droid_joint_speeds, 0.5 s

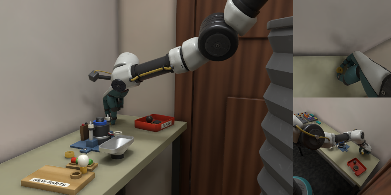R joints 26 30 40 -4 -46 56, 464 -616 15, 0 0 -100, 46 -89 0, 8, tips 16 30 124, 16 64 125, 7 44 67, -10 40 59, -21 40 54. Torso joints 452. Base. Camera 349 397 284, -1 -98 -18, -100 1 0

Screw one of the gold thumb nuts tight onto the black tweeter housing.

[-0.31, 0.13, 0.64, 0.38, -0.18, -0.41, 1.00, 0.000, 0.000, 0.000, 0.000, 0.000, 0.000, 0.000, 0.002, -0.004, -0.001, 0.003, -0.005, -0.001, 0.000, -0.005, 0.000, 0.000, 0.000, 0.000]
